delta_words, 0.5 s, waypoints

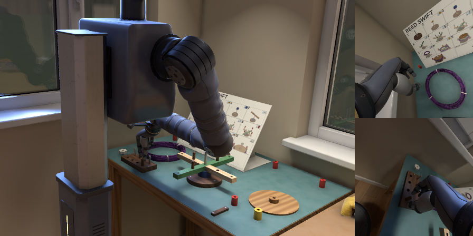R -117 596 1468, 0 100 0, -46 0 89, 9, tips 15 30 124, 15 64 126, 6 43 75, -10 40 66, -21 39 59. L -58 417 1680, 0 100 0, -57 0 -82, 10, tips 15 -29 124, 15 -65 126, 7 -44 74, -10 -40 66, -22 -39 60. Base. Camera 658, 1 28 96, 100 -4 0

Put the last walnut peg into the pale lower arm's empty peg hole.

R down 18 open 1t500500500i500500500m500500500r500500500l500500500 L right 0 tipaway 0t500501500i500500500m500501499r500500500l500500500 B500500500
